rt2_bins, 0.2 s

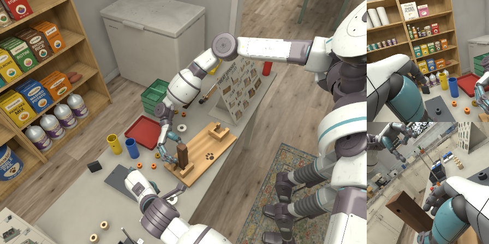R 652 127 919, -83 43 -35, 46 89 0, 48, tips 21 22 153, 34 90 154, 9 91 154. L 703 369 1087, 20 -45 -87, -89 29 -36, 61, tips 21 -3 153, 22 -115 155, 9 -55 93. Base. Camera 400 717 1907, 22 -61 -76, -96 -28 -6

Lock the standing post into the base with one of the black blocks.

0 144 119 136 129 129 125 154 128 130 128 128 128 128 128 128 128 161 117 116 115 136 143 154 128 126 128 128 131 128 128 128 126 128 128 128
